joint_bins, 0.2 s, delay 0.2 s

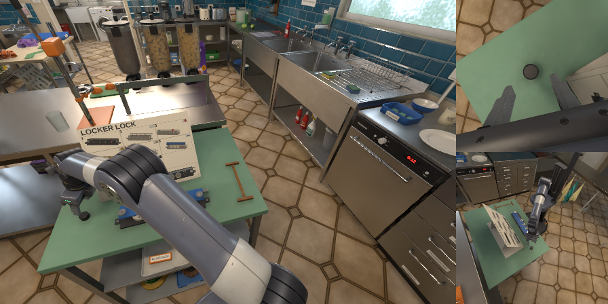R joints -35 62 44 13 58 142, 598 427 84, 12 32 -94, 93 -38 -1, 56. Torso joints 521. Base. Camera 17 119 693, 67 -31 -67, -42 -91 0

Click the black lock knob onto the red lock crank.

126 137 124 127 121 129 129 128 128 128 128
